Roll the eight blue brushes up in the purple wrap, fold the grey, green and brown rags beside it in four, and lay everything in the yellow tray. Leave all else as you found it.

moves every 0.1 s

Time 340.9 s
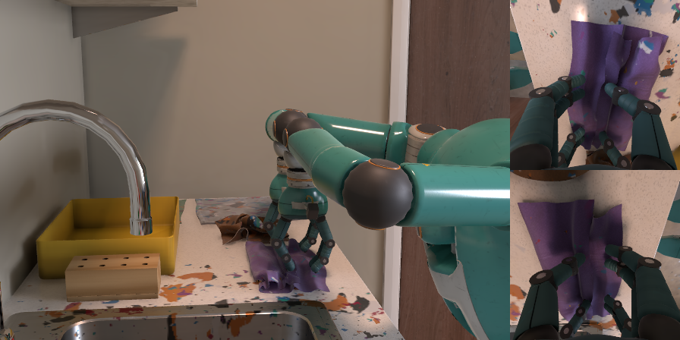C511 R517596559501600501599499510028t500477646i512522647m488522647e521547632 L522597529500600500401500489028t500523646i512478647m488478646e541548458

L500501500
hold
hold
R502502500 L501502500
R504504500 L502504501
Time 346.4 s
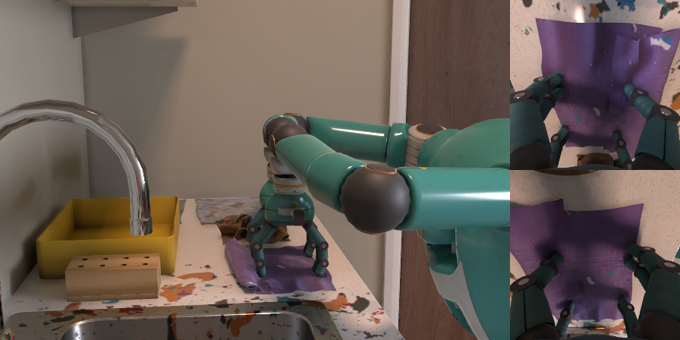C511 R512599558500600500599500511091t500444646i512553646m488552647e521549632 L515600529500600500401500489089t500553645i512445646m488447646e540550459

Li500500501
L499503499m500500501
Rt500500501 Lt500501500m500501500
R499502500t500501500 Lt500495500i500504500m500504500
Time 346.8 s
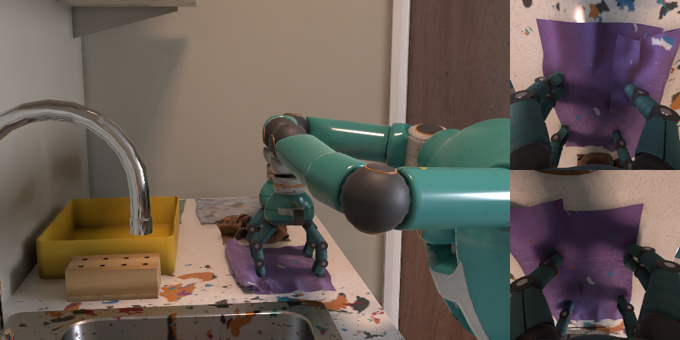C511 R512599558500600500599500511091t500444645i512553646m488552646e521549631 L515600529500600500401500489090t500553646i512446647m488447647e540550459

Rt500501500 Lt500490500i500508500m500508500
Rt500501500 Lt500487500i500511500m500510500
Rt500501500 Lt500491500i500509500m500508500
Rt500502500 Lt500496500i500505500m500504500
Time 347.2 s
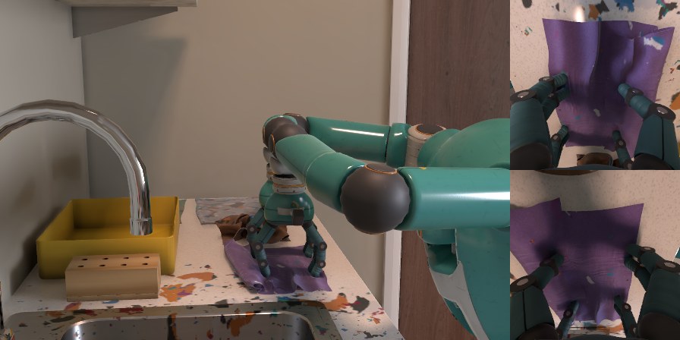C511 R512599558500600500599500511090t500445645i512553646m488552646e521549631 L515600529500600500401500489071t500543646i512454647m488455647e540550459

Rt500502501i500498501 Lm500502500
Lt500501500
Rt500502501 Lt500498500i500504500m500504500
Lt500499500m500503500
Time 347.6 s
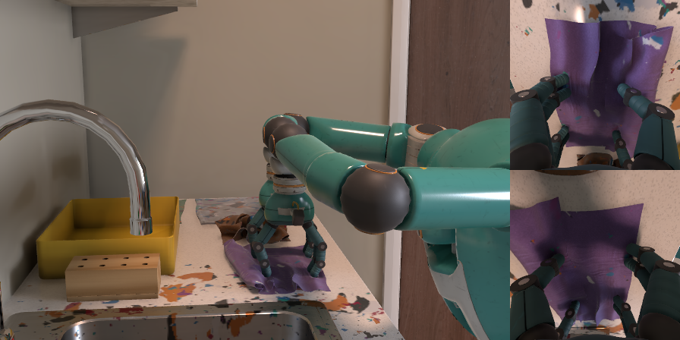C511 R512599558500600500599500511089t500446646i512553647m488552646e521549631 L515600529500600500401500489069t500542646i512455646m488457646e540550459

R500502500t500502500i500498500 L499502500i500503500
R500499500t500502500 L500499500m500502500
R501495500t500502500 L501495500i500502500
R501491500 L501491500
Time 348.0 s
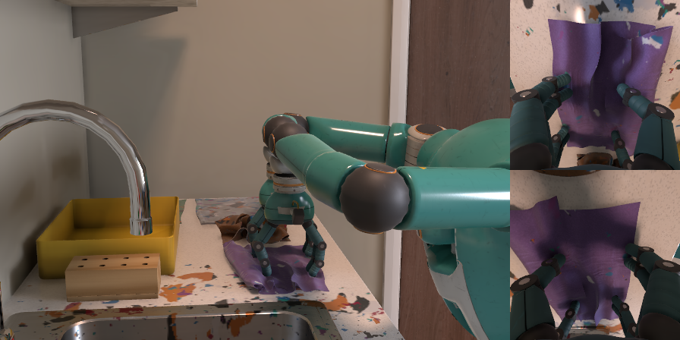C511 R512598558500600500599500511087t500447646i512551647m488552646e521549631 L515599529500600500401500489066t500542646i512458646m488459646e540550459

R500489500501500500500t500499500i500501500 L500489500500500501500
R496488499t500499500 L498488500t500506500i500495500m500494500
R493488499 L496488500t500512500i500490500m500489500
R492489499 L494489500i500490500
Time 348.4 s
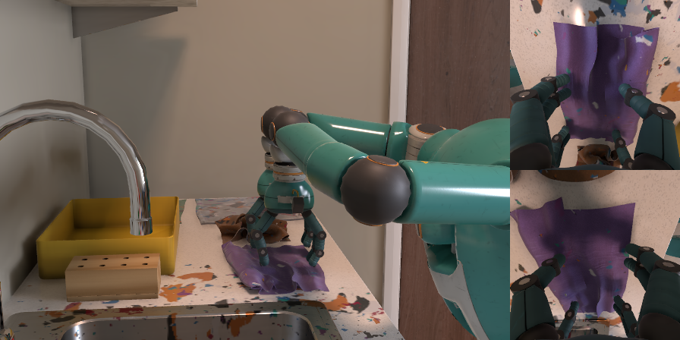C511 R510593558500600501599500511088t500447646i512552647m488552646e521546630 L515594529499600500401499489076t500547646i512454646m488454647e540547460

R493492499 L495492500i500494500
R496496500
hold
L500500500
hold
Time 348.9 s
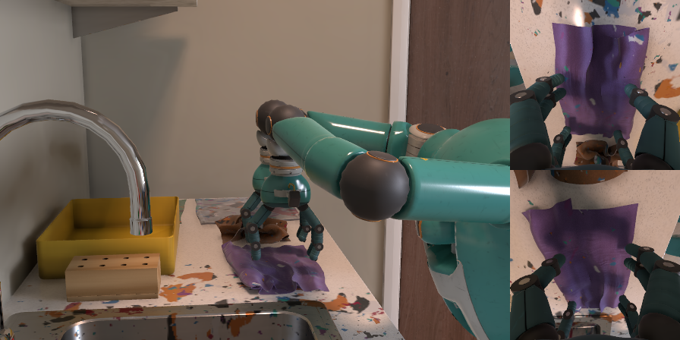C511 R509590558500600501599500511088t500447646i512552647m488552646e521545629 L513592529499600500401499489088t500553646i512448647m488449646e540546460

R498502500 L500501500
R494504500 L500503500
R491507500 L499504501500500499500
R490508501 L499505502
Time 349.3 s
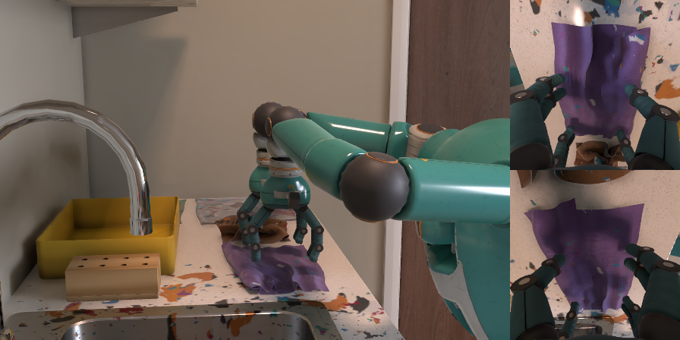C511 R506592558500600501599500511088t500447646i512552647m488552646e521546629 L513592529500600500401500489088t500553646i512448647m488448646e540547461

R492506501 L500504501
R496503500 L500502500
L500501500
hold
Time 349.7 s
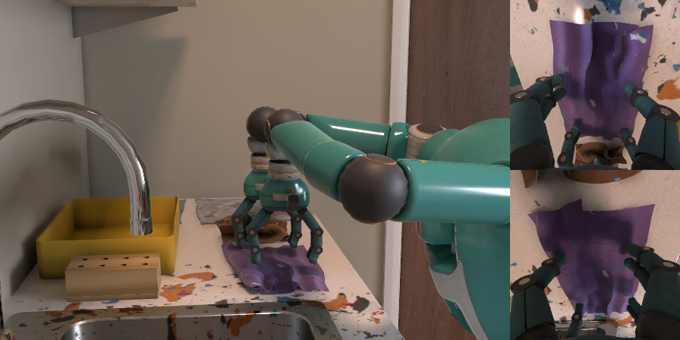C511 R504594558500600501599500511088t500447646i512552647m488552646e520547629 L513594529500600500401500489088t500553646i512448647m488448646e540547461

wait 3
L500501500
R500501500
L500501500
R500501500 L500501500
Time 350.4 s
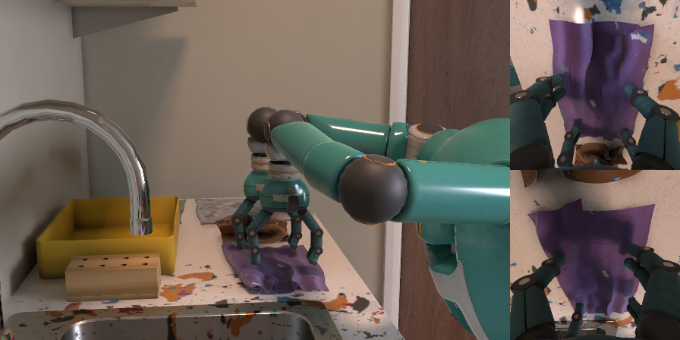C511 R504594558500600501599500511088t500447646i512552647m488552646e520547629 L513594529500600500401500489088t500553646i512448647m488448646e540547461

R500501500
L500501500
R500501500 L500501500
hold
hold
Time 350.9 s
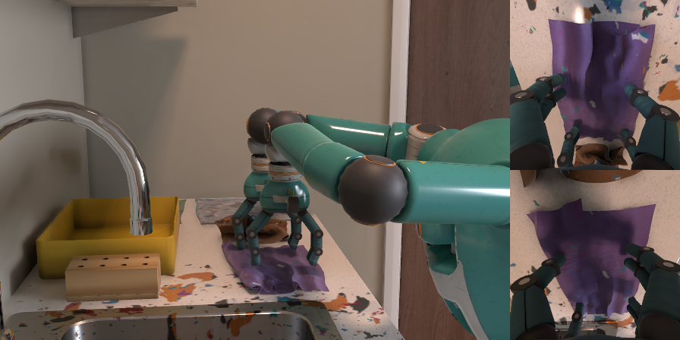C511 R504594558500600501599500511088t500447646i512552647m488552646e520548629 L513594529500600500401500489088t500553646i512448647m488448646e540548461

R500501500 L499502500
R500503500499500500500 L498504500
R500504500 L498504500
R500503500 L498504500
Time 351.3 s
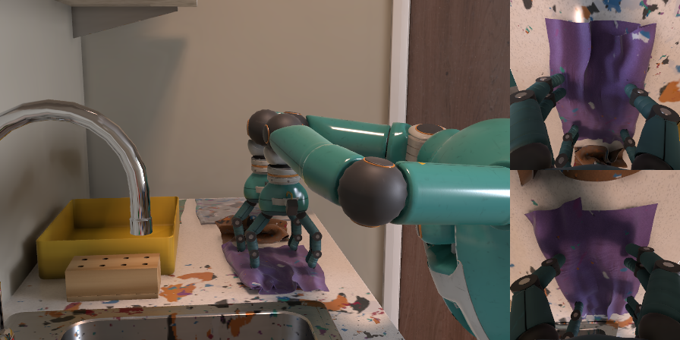C511 R504595558500600500599500511088t500447646i512552647m488552646e520548630 L513596529500600500401500489088t500553646i512448647m488448646e540548461

R500502500
hold
hold
hold
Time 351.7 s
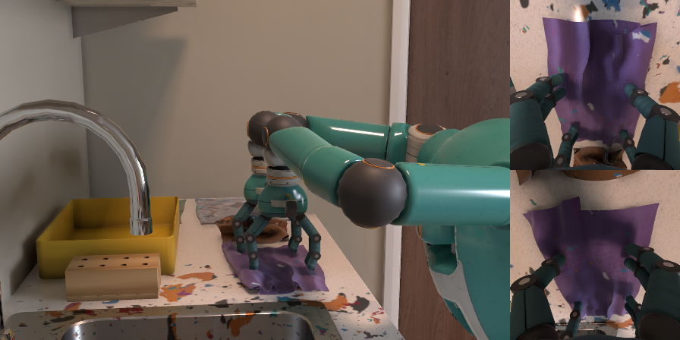C511 R504596558500600500599500511088t500447646i512552647m488552646e520548630 L512596529500600500401500489088t500553646i512448647m488448646e540549461

hold
hold
hold
hold
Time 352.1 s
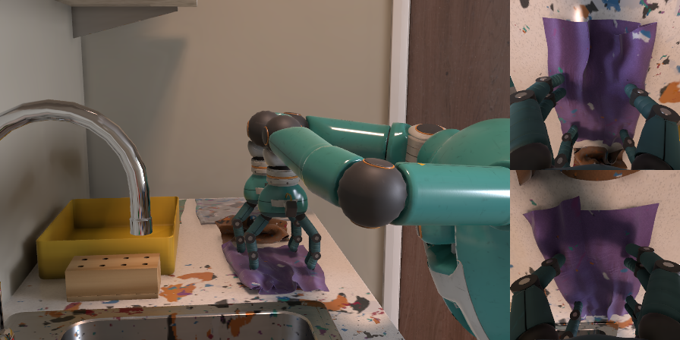C511 R504596558500600500599500511088t500447646i512552647m488552647e520548630 L512596529500600500401500489088t500553646i512448647m488448646e540549461

R500501500
L499501500
hold
R499501500 L499501500
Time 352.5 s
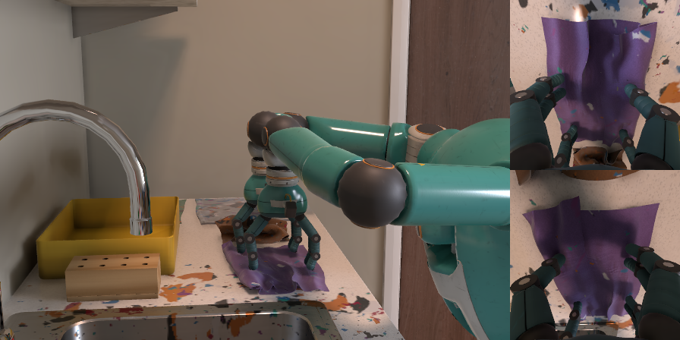C511 R504596558500600500599500511088t500447646i512552647m488552646e520549630 L512596529500600500401500489088t500553646i512448647m488448646e540549461

R498501500 L497501499
R498501500 L495502499
R498501500 L495502500
R498501500 L495501500
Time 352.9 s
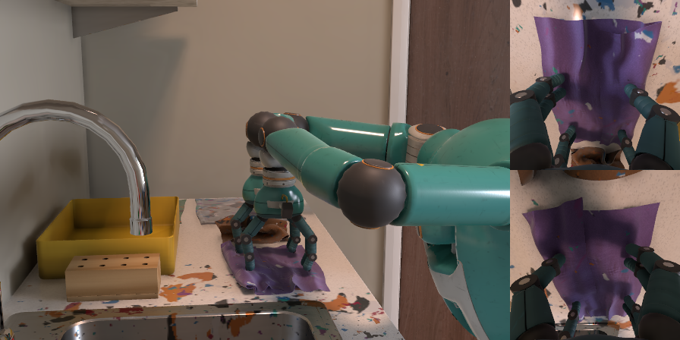C511 R503596558500600500599500511088t500447646i512552647m488552646e520549630 L510597529500600500401500489088t500553646i512448647m488448646e539549461

R497501500 L495501499
R497501500500500500500 L495501499
R498501499 L495501500
R498500499t500499499 L495501500
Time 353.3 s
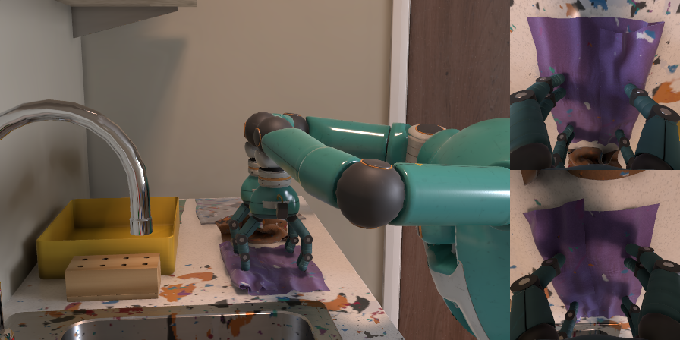C511 R502596558500600500599500511088t500447646i512552647m488552646e520549629 L508597529500600500401500489088t500553646i512448647m488448646e539549462

R497500500 L494501499
R497501500 L494500499t500500499
R497501500 L495500500
R498500500 L495500500
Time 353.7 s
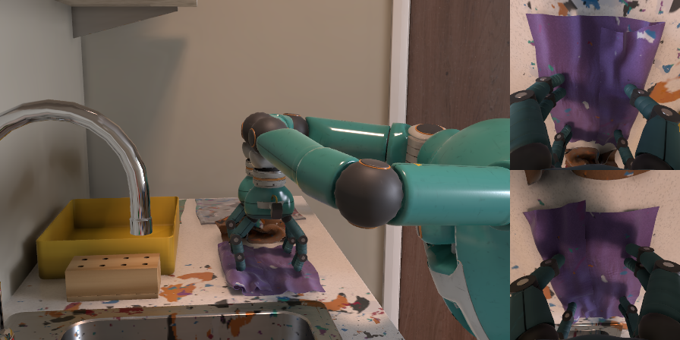C511 R501596558500600500599500511088t500446645i512552647m488552646e520549629 L506597529500600500401500489087t500553645i512448647m488448646e539549463

R498500499 L495501499
R498500499t500500501
hold
Lt500501501
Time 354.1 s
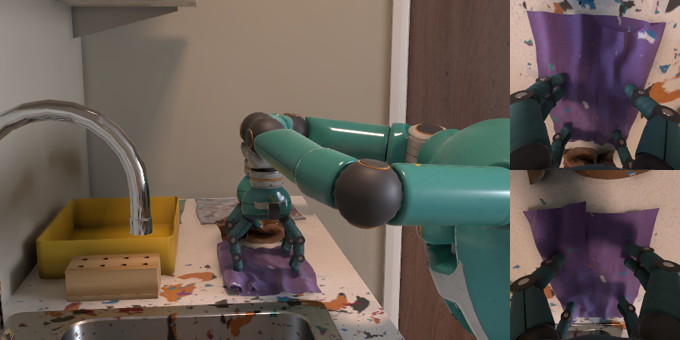C511 R501596558500600500599500511088t500446646i512552647m488552647e520549629 L505597528500600500401500489087t500553645i512448647m488448646e539549463

hold
Rt500501500 L499500500
hold
hold
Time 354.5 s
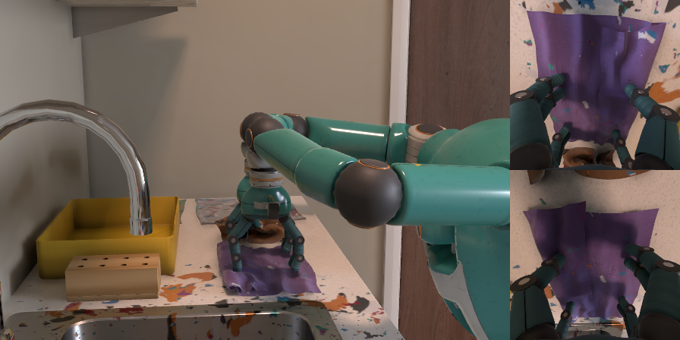C511 R501596558500600500599500511087t500447646i512552647m488552646e520549629 L505597528500600500401500489088t500553646i512448647m488448646e539549463

hold
hold
hold
hold
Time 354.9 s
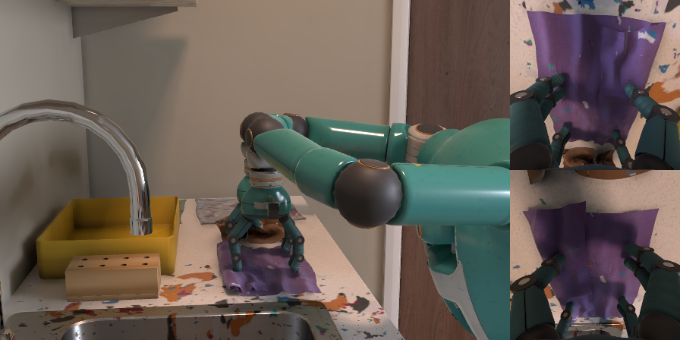C511 R501596558500600500599500511087t500447646i512552647m488552646e520549629 L505597528500600500401500489088t500554646i512448647m488448646e539549463

hold
R501501500500500502500 L501502500499500503500
R501503500499500505500 L501503500499500507500
R501503500499500506500 L501503500499500508500
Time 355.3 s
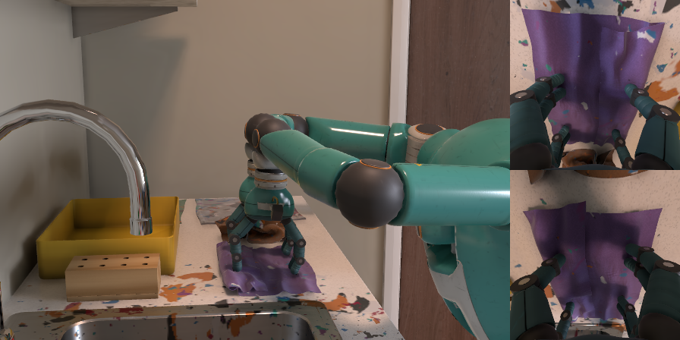C511 R501597558495600499599505511087t500447646i512552647m488552647e520549629 L505598528493600499401493489088t500554646i512448647m488448646e539549462

R501503500500500505500 L500504500499500507500
R500502500500500503500
L500501500500500501500
hold
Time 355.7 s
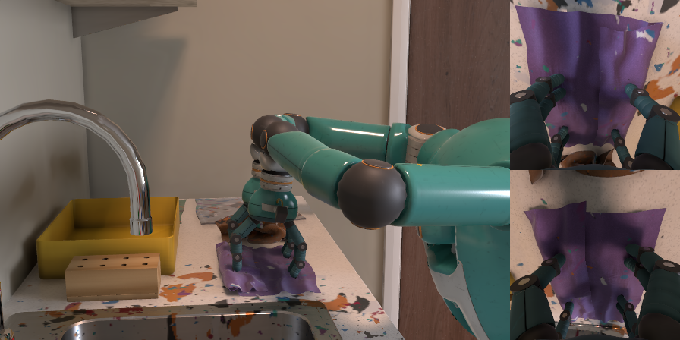C511 R501598558491600499599509511088t500447646i512552647m488552646e520549630 L505598528488599498401488489088t500554646i512448646m488448646e539549461

hold
hold
hold
hold
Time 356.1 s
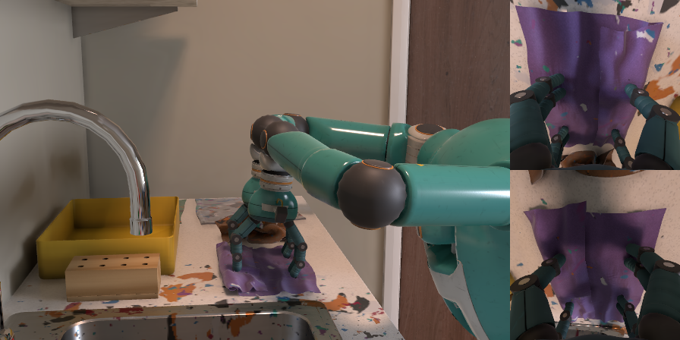C511 R501598558492600499599508511088t500447646i512552647m488552647e520549630 L505598528489599498401489489088t500554646i512448646m488448646e539549461

R500501500
R500502500 L500502500m500499501
Rt500497500i500502500m500502500 Lt500501500i500498501m500498501
R498502500 L499502500i500497501m500497501
Rt500496500i500505500m500504500 L497502500t500503500i500495500m500494500
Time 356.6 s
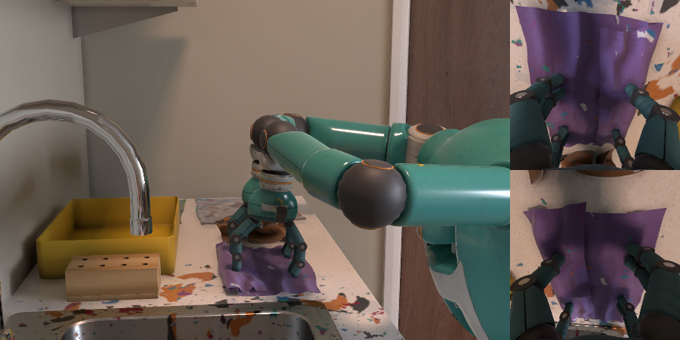C511 R501598558492600499599508511090t500446646i512553647m488553647e520549630 L504598528489599498401489489090t500554646i512447647m488448647e539549461

R497502500500500500500 L497503500500500500500i500495500
R497502500t500497500i500505500m500503500 L497502500500500499500t500505500i500494500m500493500
R498502500500500500500t500496500i500505500m500503500 L497502500t500505500i500494500m500493500
R498502500t500495500i500505500m500503500 L497502500t500506499i500494499m500494499
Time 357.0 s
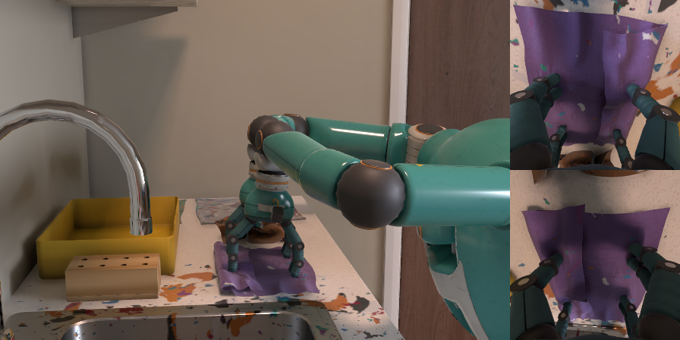C511 R500598558492600499599508511097t500443646i512557647m488556647e520549630 L503598528490600499401490489100t500558646i512442647m488441647e539549462

R497502500t500494499i500507499m500504500 L497502499t500506499i500494499m500494499
R497502500500500499500t500495499i500507499 L497502499500500499500t500506499i500493499m500493499
R498502500t500495499i500507499m500504500 L497501500t500503500i500493499m500493499
R498502500i500503500m500504500 L497501500t500503500i500496500
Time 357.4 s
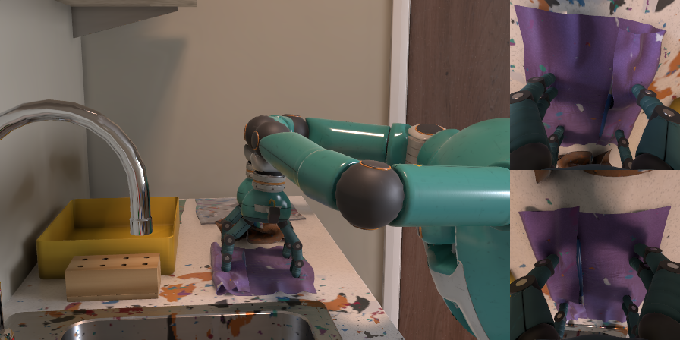C511 R499598558493600499599507511108t500437645i512564646m488560647e520550629 L502599528491600499401491489113t500565645i512434646m488434646e539550462

R497502500t500495500i500500501m500505500 L497501500t500503500i500500501m500498500
R497502500t500495500i500500501m500506500 L497502499500500499500t500505500i500500501
R497502499t500495500m500507500 L497502499t500505500
R497503499t500496500i500502500m500507499 L496502500t500505500i500498500m500498500
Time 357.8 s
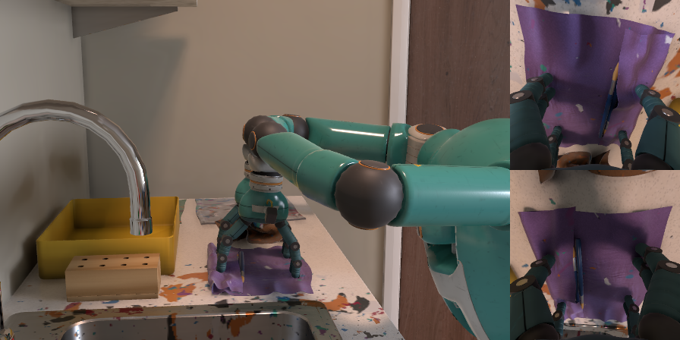C511 R498598557493600499599507511118t500431645i512566647m488566647e520550629 L501599528492600499401492489122t500571645i512432646m488432646e539550463

R498503500500500499500t500496500i500502500m500506499 L496502500500500499500
R498502500t500495499i500504500m500507499 L497502499t500503500i500497500m500497500
R497502500t500497500i500504500 L497501499t500503500i500496500
R497502499501500499500t500500501m500499500 L497501499t500500501m500498501
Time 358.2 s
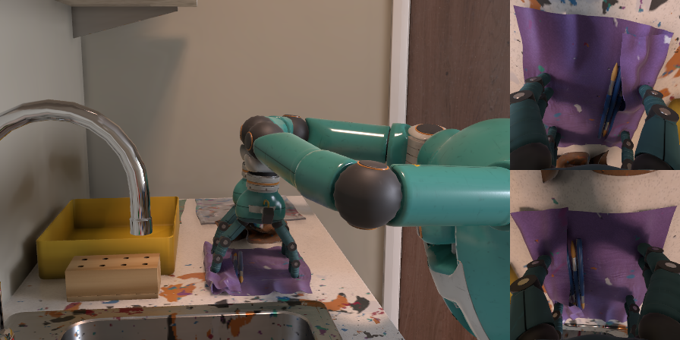C511 R497598557493600499599507510126t500425644i512570647m488574646e520550629 L500599528493600499401492489126t500576644i512428646m488429646e538550463

Rt500502501i500502500m500496501 L498502500
Rt500503501 Lt500497502
Rt500506502i500498501m500498501 Lt500497501i500500501
Rt500509503i500494502m500495502 Lt500497501i500501501m500501500
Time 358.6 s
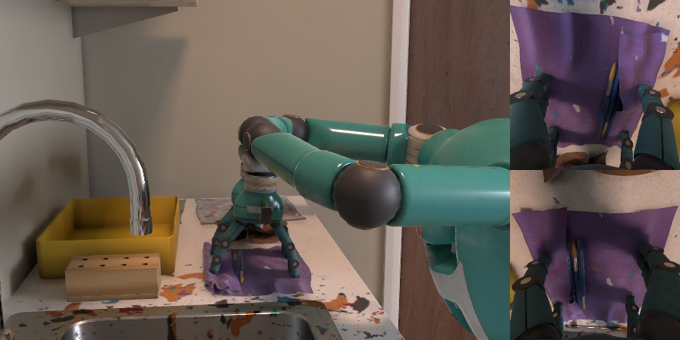C511 R496598557494600500599506511126t500426645i512571647m488572646e520550628 L499599528493600499401493489126t500574646i512426646m488427647e538550463

R500502500t500511503i500492502m500493502
Rt500509503m500494502 Lt500498501i500503501m500502501
Rt500507502 Lt500494502i500506502m500505502
Rt500504501i500498500m500499500 Lt500494502i500507502m500506502
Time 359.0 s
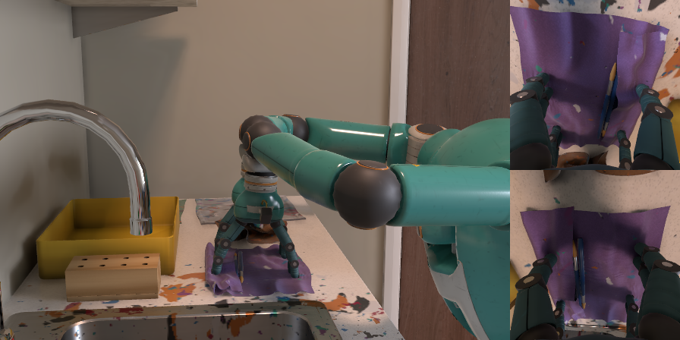C511 R496598557493600499599507511115t500434647i512565648m488566648e520550628 L500599528493600499401493489126t500570647i512427647m488429647e538550464

Rt500501500i500500499
Rm500501499 Lm500504501
Rt500500499 Lt500500499i500503501m500502501
Lt500502499i500502500m500501500
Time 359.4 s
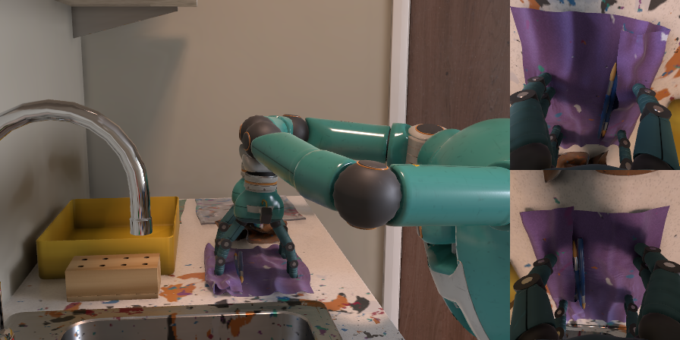C511 R496598557493600499599507511115t500433647i512565647m488566648e520550628 L500599528494600499401494489119t500566648i512430647m488431648e538550464

hold
Lt500502499
Li500501500m500501500
Lt500501499
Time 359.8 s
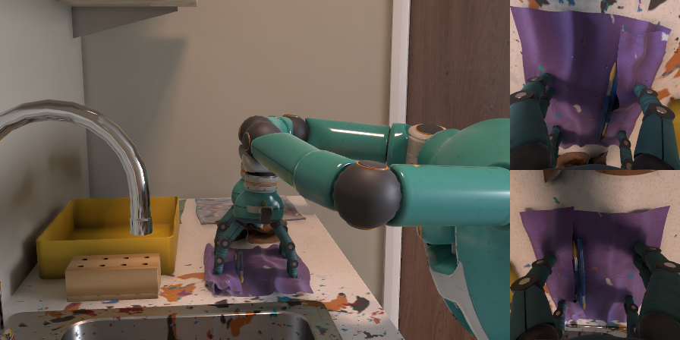C511 R496598557494600499599506511116t500433646i512565647m488567647e520550628 L500599528494600499401493489121t500569647i512430647m488431647e538550464

Rt500501500
Lm500501500
R501502501t500499500i500501499 L501501500t500501500i500501500
R503501501t500499500m500500499 L503501500m500499500
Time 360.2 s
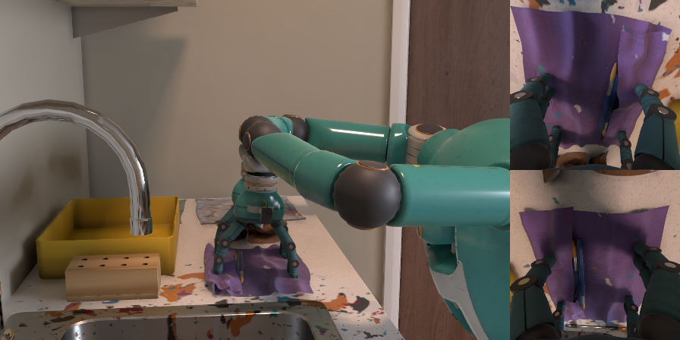C511 R497598557494600499599506511117t500432645i512565647m488567647e520550628 L500599528493600499401493489122t500570646i512431647m488431647e538550463

R503501501 L503501500t500496501i500503501m500503501
R503502500t500503500i500499500m500498499 L503501500t500491502i500506502m500506502
R503502500t500507501i500495501m500497501 L503501500t500500499i500501500m500499500
R502501500t500513502i500491502m500493502 L502502500t500499500i500503500m500502500
